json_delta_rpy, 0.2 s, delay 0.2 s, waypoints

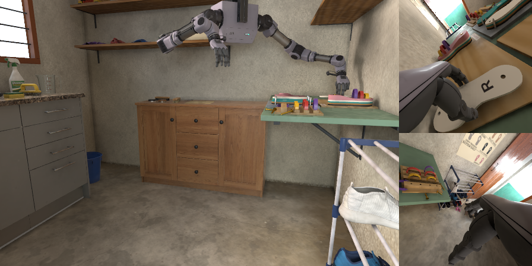R 411 -311 1103, 0 0 -100, 100 0 0, 96, tips 15 -12 123, 26 105 124, 5 106 125, -16 106 122, -40 102 103. L 403 614 909, 1 0 -100, -80 61 -1, 62, tips 15 -7 125, 24 -82 126, 5 -86 125, -11 -40 61, -27 -38 56. Base. Camera 1718 -998 1049, -90 38 -22, 39 92 0

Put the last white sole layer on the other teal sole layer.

{"right": {"position": {"x": 0.1, "y": 0.4, "z": -0.2}}, "left": {"position": {"x": 12.2, "y": -22.6, "z": 39.0}, "rotation": {"roll": -0.3, "pitch": -0.1, "yaw": 0.0}, "grip": 0.50, "thumb": {"thumb_x": 1.0, "thumb_y": -17.8, "thumb_z": -1.3}, "index": {"index_x": -1.0, "index_y": 8.2, "index_z": -0.6}, "middle": {"middle_x": 0.0, "middle_y": 9.3, "middle_z": -1.2}, "ring": {"ring_x": 0.0, "ring_y": -1.0, "ring_z": -3.0}, "little": {"little_x": 0.0, "little_y": 0.0, "little_z": -1.6}}, "base": {"forward": 0.1, "left": 0.1, "turn_left": 0.0}}
